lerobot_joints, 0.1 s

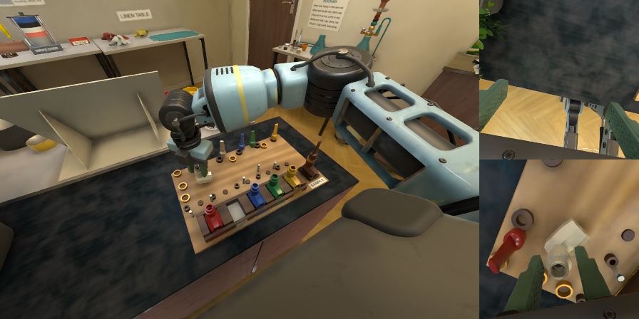R joints 133 20 -105 88 -83 78 -63, 555 -74 69, 1 0 -100, -77 -64 0, 36. L joints 153 58 -93 116 113 -102 60, 438 272 261, 0 0 -100, 0 -100 0, 110. Torso joints 274. Base. Head -29 48. Camera 223 -38 462, 59 -32 -74, -48 -88 0
{"right_j1.pos": 133.0, "right_j2.pos": 19.9, "right_j3.pos": -104.6, "right_j4.pos": 88.3, "right_j5.pos": -82.7, "right_j6.pos": 78.5, "right_j7.pos": -63.2, "right_grip.pos": 33, "left_j1.pos": 153.5, "left_j2.pos": 57.6, "left_j3.pos": -92.9, "left_j4.pos": 115.8, "left_j5.pos": 113.1, "left_j6.pos": -102.0, "left_j7.pos": 60.4, "left_grip.pos": 100, "t1.pos": 273.6, "forward.pos": 0.0, "left.pos": 0.0, "turn_left.pos": 0.0, "pan.pos": -28.9, "tilt.pos": 48.0}

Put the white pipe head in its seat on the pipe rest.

{"right_j1.pos": 133.0, "right_j2.pos": 19.9, "right_j3.pos": -104.6, "right_j4.pos": 88.4, "right_j5.pos": -82.7, "right_j6.pos": 78.5, "right_j7.pos": -63.2, "right_grip.pos": 0, "left_j1.pos": 153.5, "left_j2.pos": 57.6, "left_j3.pos": -92.9, "left_j4.pos": 115.9, "left_j5.pos": 113.1, "left_j6.pos": -102.0, "left_j7.pos": 60.4, "left_grip.pos": 100, "t1.pos": 273.6, "forward.pos": 0.0, "left.pos": 0.0, "turn_left.pos": 0.0, "pan.pos": -28.8, "tilt.pos": 48.0}
